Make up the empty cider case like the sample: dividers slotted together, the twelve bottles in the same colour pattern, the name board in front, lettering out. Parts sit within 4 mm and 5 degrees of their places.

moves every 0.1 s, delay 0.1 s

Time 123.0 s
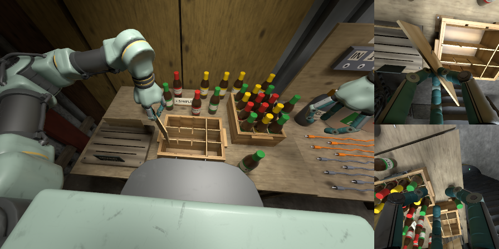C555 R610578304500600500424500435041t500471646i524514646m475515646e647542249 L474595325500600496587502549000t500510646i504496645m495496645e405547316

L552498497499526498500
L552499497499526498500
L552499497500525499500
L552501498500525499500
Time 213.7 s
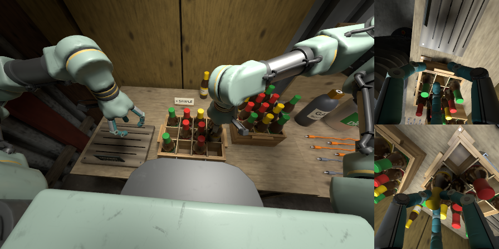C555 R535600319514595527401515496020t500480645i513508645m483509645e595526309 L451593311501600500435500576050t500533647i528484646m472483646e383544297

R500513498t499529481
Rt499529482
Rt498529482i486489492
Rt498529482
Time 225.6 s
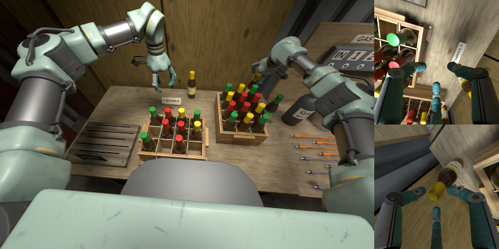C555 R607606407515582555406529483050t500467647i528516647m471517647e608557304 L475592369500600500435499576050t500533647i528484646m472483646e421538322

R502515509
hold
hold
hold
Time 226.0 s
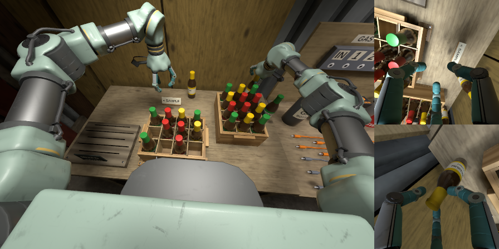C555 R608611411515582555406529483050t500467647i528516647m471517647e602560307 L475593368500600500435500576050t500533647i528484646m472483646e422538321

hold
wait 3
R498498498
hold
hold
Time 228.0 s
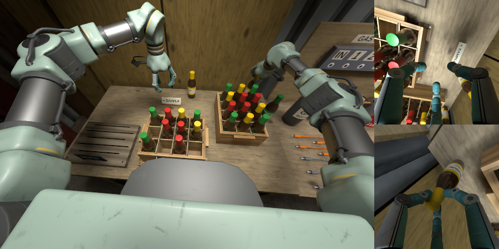C555 R608610410515583555406528483025t500482646i520513647m484511646e602560306 L475593368500600500435500576050t500533647i528484646m472483646e421538321

R494433478494500502500
R492427474492500502500m529481478
R492424473491500502500
R492425473490499502500
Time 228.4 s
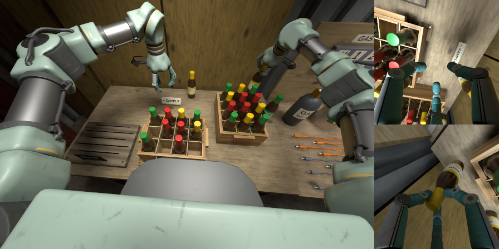C555 R606591404513586549405525481024t500482646i520512647m485511645e606550305 L475592368500600500435499576050t500533647i528484646m472483646e421538321

R492426474490499503500
R492426473490500503500
R489427472491500503500
R480434467492499502500e487459500
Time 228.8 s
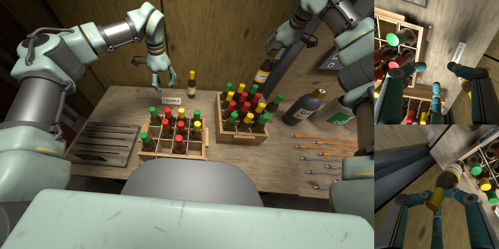C555 R604569396510591540404520479024t500482646i520512647m485511645e605537305 L475592368500600500435500576050t500533647i528484646m472483646e421538321

R469445463493497501500t501526484i465477473m528481479e495466495
R455463459495496501500e506478490
R447479457497495500500e512488488
R441491455498494500500e512493490
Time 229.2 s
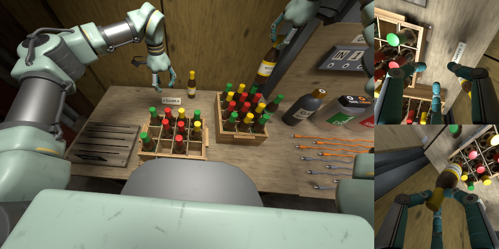C555 R595553386508594534405517475024t500482646i520512647m485511645e605525302 L475593368500600500435500576050t500533647i528484646m472483646e421538322

R438497455499494500500t501526484i464477472m529481478e509493491
R437498455499494501500e504491494
R437499455499494501500e499489497
R437498455499493501500t501527484i464476471e495487499
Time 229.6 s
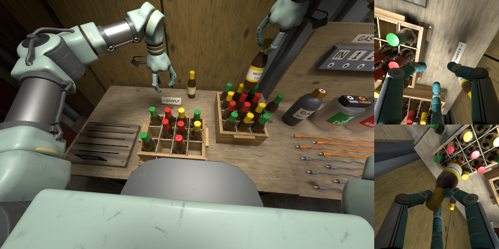C555 R576552372506594534407518469024t500482646i520512647m485511645e610523298 L475592368500600500435500576050t500533647i528484646m472483646e421538322

R437498455499493500500
R437498455499493500500
R438498455499494500500t501527484
R438498456499494501500t501527484
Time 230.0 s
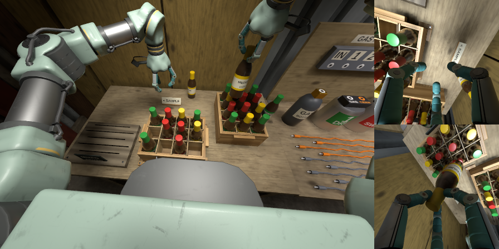C555 R556552359504594535409518462024t500482646i520512647m485511645e608518297 L475593369500600500435500576050t500533647i528484646m472483646e421538322

R438497456499494501500t501527484m528481479
R438497456499494501500t501527484
R438497456499494500500t501526484
R439498456499493500500t501526484
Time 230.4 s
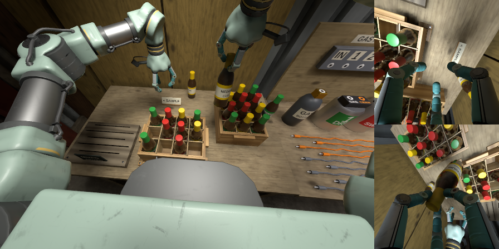C555 R537552345501594534412517456024t500482646i520512647m485511645e601511299 L475593369500600500435500576050t500533647i528484646m472483646e422538322

R439498456500493500500t501527484
R439497456500493500500t502527483e456484510
R439497456500494500500t502527483i463476470e452484509
R439497456499494500500t502527484m528481480e448485507
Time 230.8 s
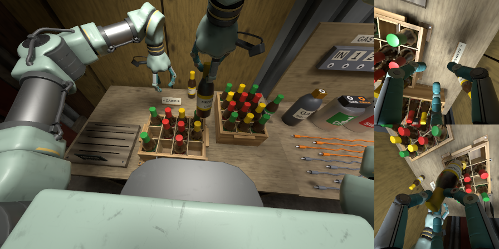C555 R517552332499594534415517450024t500482646i520512647m485511645e589503301 L475593369500600500435500576050t500533647i528484646m472483646e422538322

R440497456499494501500t502527484e446484504
R440498456499494501500t502527484
R440498456500494501500t502527484m527481480
R441501457500494500500t502527483m527482480
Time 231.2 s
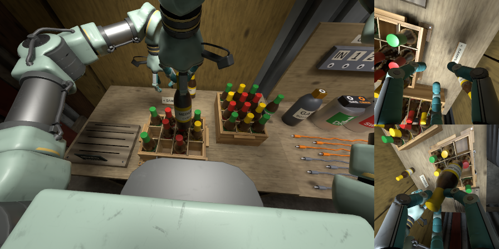C555 R498552319496594534419517444024t500482646i520512647m485511645e572498303 L475593369500600500435500576050t500533647i528484646m472483646e422538322

R444507459500494500500t502527484m527482481
R458522469t502527484
R474538480500497500500t502527484
R489549490t502527484e482533520
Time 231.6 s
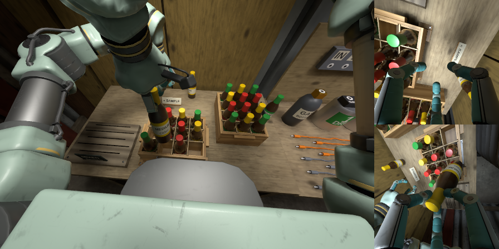C555 R481556307495594534422517440024t500482646i520513647m485511645e553494301 L475593369500600500435500576050t500533647i528484646m472483646e422538322

R498551495t502527484e489537522
R501544498499499501500t502527484m526482482e494534519
R501533498t502527484e496526514
R500519497t502527484
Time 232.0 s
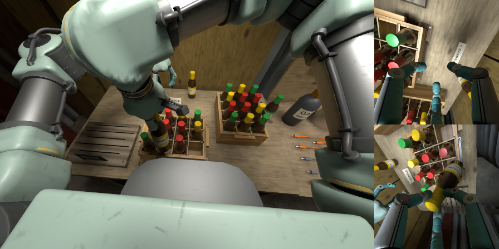C555 R479572306494594534423517439024t500482646i520512647m485511645e548503306 L475593369500600500435500576050t500533647i528484646m472483646e422538322

R501508497t502527484
Rt502527484
Rt502527484m525482483
Rt502527484
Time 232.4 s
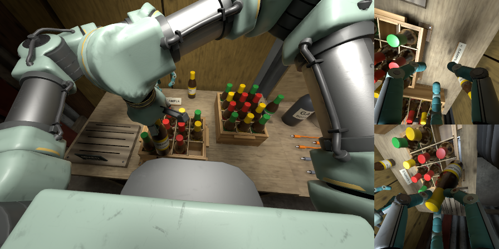C555 R479576306494594533423517438024t500482646i520512647m485511645e547507309 L475593369500600500435500576050t500533647i528484646m472483646e422538322

Rt502527484
Rt502526484m525483483
Rt502526484
R502498498t502527484
R503498499t502527484i463476469
Rt502527484
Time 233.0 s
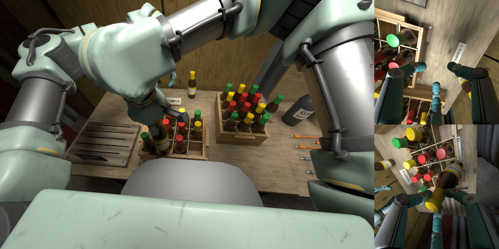C555 R479576306494594533423517438024t500482646i520512647m484511645e547507309 L475593369500600500435500576050t500533647i528484646m472483646e422538322

Rt502527484
Rt502527484m524483484
R501497498t502527484
Rt502527484
Rt502527484
Rt502527484
Rt502527484
Rt502527484m523483485
Rt503527484
Rt503526484
Rt503526484m523484485
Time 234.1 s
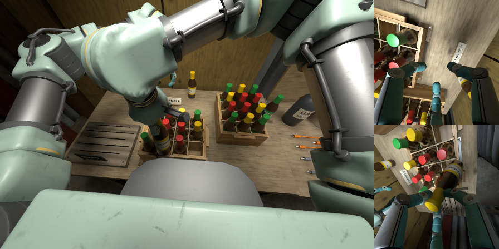C555 R479576306494594533423517438024t500482646i520513647m484511645e548507309 L475593369500600500435500576050t500533647i528484646m472483646e422538322

Rt503527484
Rt503527484i463476468
R502500498502500499500t503527484
R502504498505500498500t503527484
R502508499507500497500t503527484
R502509499508500497500t503527484m522484486
R502509499506500498500t503527484
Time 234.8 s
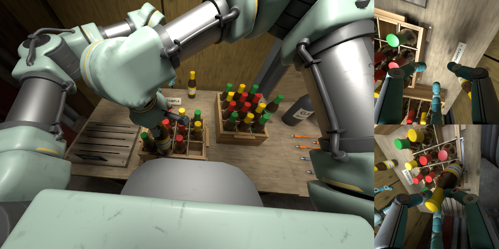C555 R480578306496592538423521439024t500482646i520513647m484511645e546506308 L475593369500600500435500576050t500533647i528484646m472483646e422538322

R502507499t503527484
R502506499t503526484
R502506499t503526484
R501507498t503526484
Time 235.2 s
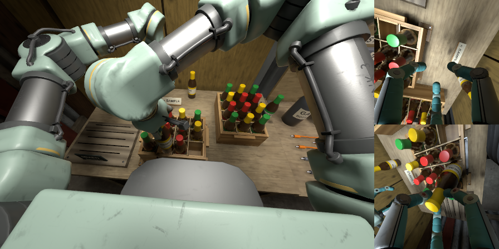C555 R480581306497591542424525440024t500482646i520513647m484511645e543507308 L475593369500600500435500576050t500533647i528484646m472483646e422538322

R501510498t503527484i463475468
R501516497t503527484
R501522498t503527483
R502531498t503526485i464475468m523485486e494528510
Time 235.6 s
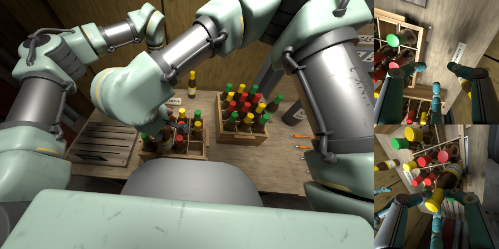C555 R480585307497591542424525440024t500482646i519512646m483510646e542509309 L475593369500600500435500576050t500533647i528484646m472483646e422539322

R503542499t500528483i466479474m534482474e493537513
R503550501t500530482i473482479m539482471
R503554501i484489487m541481470
R504554497t500529484i493495494m538479472
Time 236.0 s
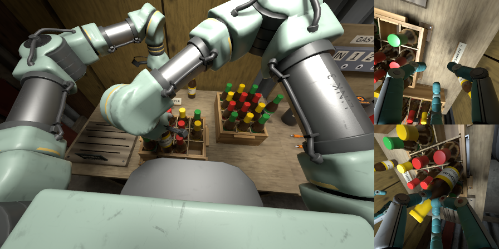C555 R479592308497590544424526441021t500483645i491496629m475514648e540514312 L475593369500600500435500576050t500533647i528484646m472483646e423539323

R509550494t500523486i503501505m544473469
R505528499t500485509i529514522m490502507
Ri529514521m488504508
Rm488503507
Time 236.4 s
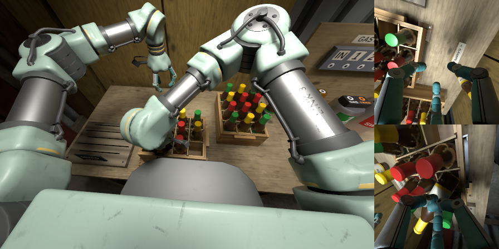C555 R480607306497591542424525440002t500491643i492497632m494507642e537525313 L475593369500600500435500576050t500533647i528484646m472483646e423538322

Rt500497501
L500499499
hold
Rt500499500
